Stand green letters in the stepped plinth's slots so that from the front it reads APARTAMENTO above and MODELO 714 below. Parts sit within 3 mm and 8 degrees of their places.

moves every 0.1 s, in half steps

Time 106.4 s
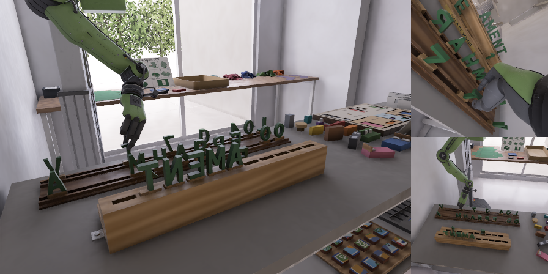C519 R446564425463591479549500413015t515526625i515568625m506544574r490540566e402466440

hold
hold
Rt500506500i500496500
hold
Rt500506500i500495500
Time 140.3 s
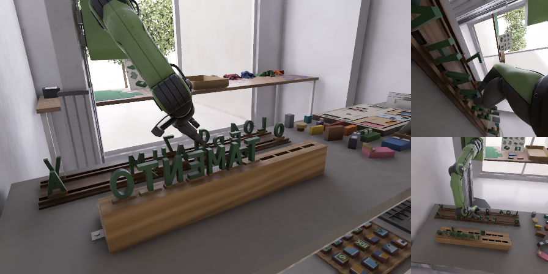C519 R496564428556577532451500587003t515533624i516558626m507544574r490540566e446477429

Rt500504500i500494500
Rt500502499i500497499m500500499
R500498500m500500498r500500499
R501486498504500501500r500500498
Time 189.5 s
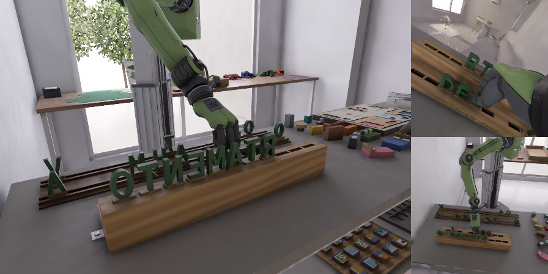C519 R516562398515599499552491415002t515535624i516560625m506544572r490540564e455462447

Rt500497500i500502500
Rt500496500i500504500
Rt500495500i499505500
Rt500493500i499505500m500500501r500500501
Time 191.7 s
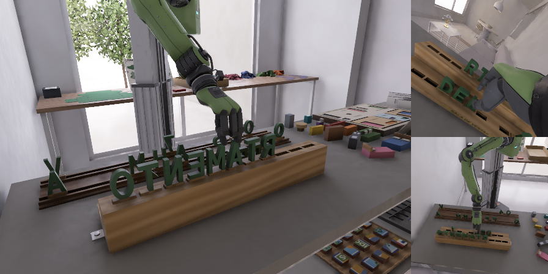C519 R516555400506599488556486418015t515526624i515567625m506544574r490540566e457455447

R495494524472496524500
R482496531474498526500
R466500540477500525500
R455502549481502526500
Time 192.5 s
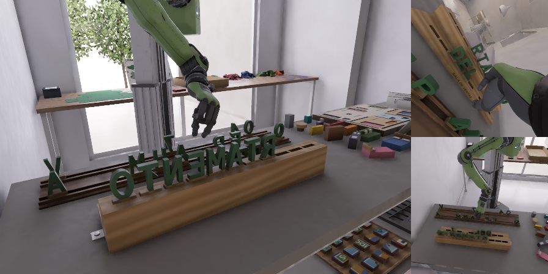C519 R498555417471587461558484420015t515526624i515567625m506544574r490540566e452457448

R424498571494512532500
R424494571495512531500
R424490571499512529500
R430490565500512527500
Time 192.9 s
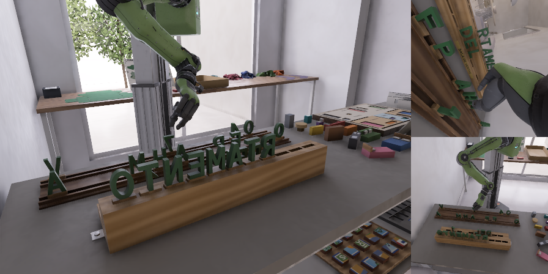C519 R480553433449577462554494416015t515526624i515567625m506544574r490540566e442464453

R443490555501512523500
R466494532502508514500
hold
hold
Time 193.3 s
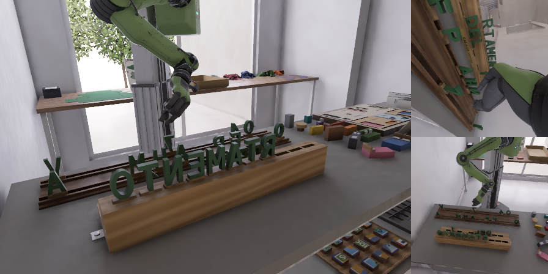C519 R472551440439571465550500413015t515526624i515567625m506544574r490540566e437468457

R501500498500500500500
R500500500
hold
R500510500e499512502
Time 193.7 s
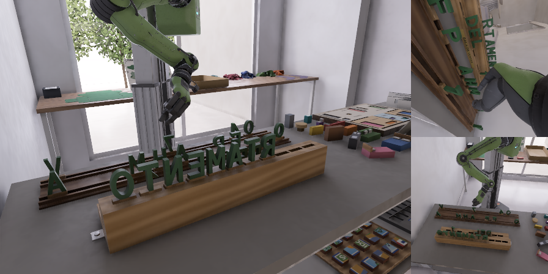C519 R472551440439571465550500413015t515526624i515567625m506544574r490540566e437468457

R500526500e499530502
R500542500e498544503
R502548501e498550503
R502548501e499548502
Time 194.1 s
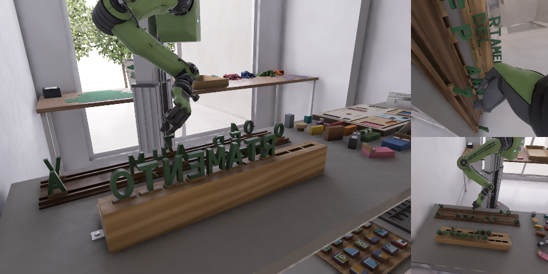C519 R472561440438571465550501413015t515526624i515567625m506544574r490540566e436476457

R500538503e501540498
R499520502e501522498
hold
hold
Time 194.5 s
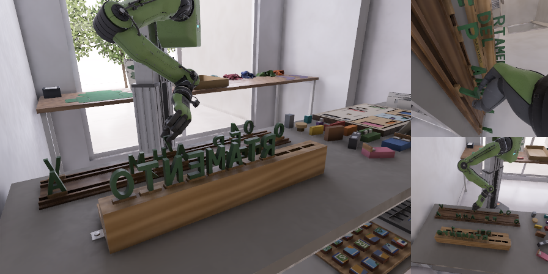C519 R472564440438571465550500413015t515526624i515567625m506544574r490540566e437482457

Rt501506500i500496500
hold
Rt500506500i500496500
Rt500504500i500496500
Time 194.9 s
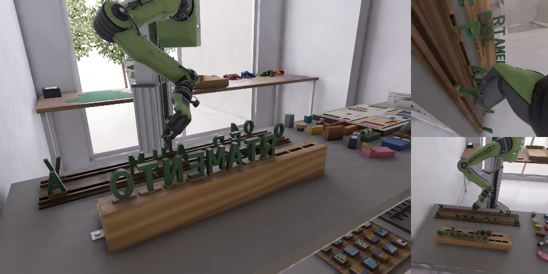C519 R472564440438571465550500413007t515532624i516563625m506544574r490540566e437481457

Rt500504500i500496500
Rt500504500i500496500
Rt499504500i500496500
Rt500505500i501495500
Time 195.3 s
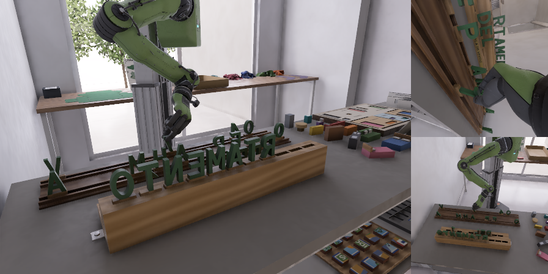C519 R472564440438571465550500413001t515536625i516560626m506544574r490540566e437482457

Rt500502499i500498499
Rm500499499r500500499
Rm500499498r500500498
Rt501502499
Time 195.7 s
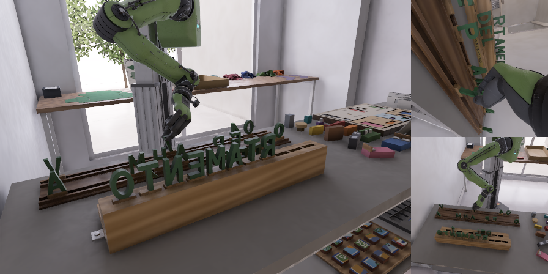C519 R472564440439571465550500413001t515535624i516559625m506543573r490540564e437482457

hold
hold
R500498500
R500490500e500492500
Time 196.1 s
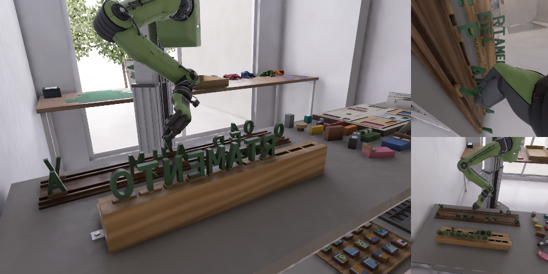C519 R472564440439571465550500413001t516535624i516559625m506543572r490540564e437481457

R500476500e499478502
R500460500e500464500
R500448500e502452497
R500442500e506446495
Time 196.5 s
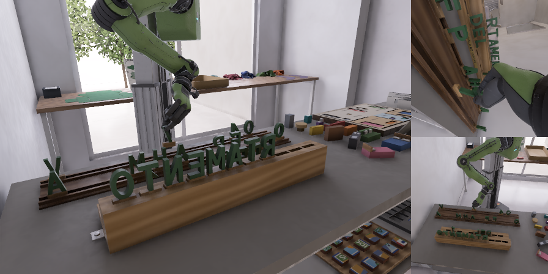C519 R472555440439570464550500413001t516535624i516559625m506543572r490540564e437474456

R500446500e505450496
R500450500e501454498
R498452499e500458500
R498454499e499458502
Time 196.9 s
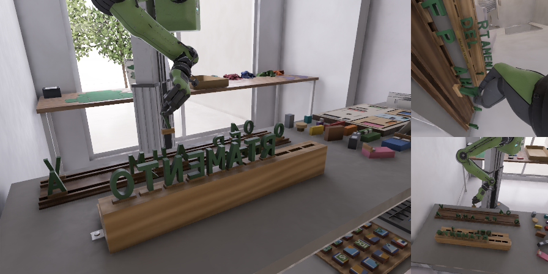C519 R472544440439570464550499413001t516535624i516559625m506543572r490540564e437463456

R500460497e498462503
R501470498e492470507
R500486500
hold
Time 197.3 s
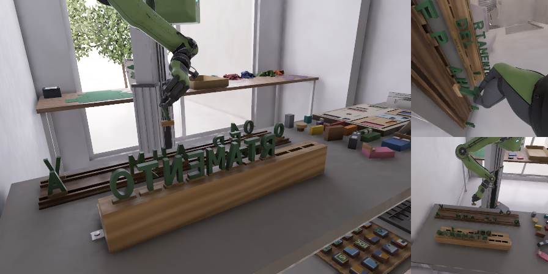C519 R472539440439571465550500413001t516535624i516559625m506543572r490540564e437456457

hold
hold
hold
R510504470494502501500
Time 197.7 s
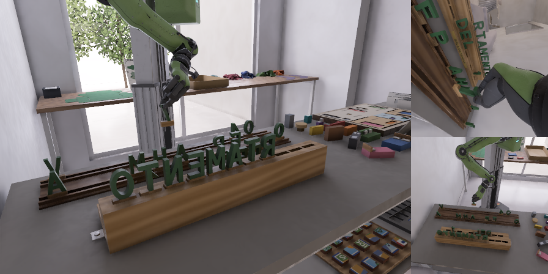C519 R472540439438571465550500413001t515535624i516559625m506543572r490540564e437456457

R520510435492502501500
R526514417490502500500
R527516408491504499500
R524516406494504498500
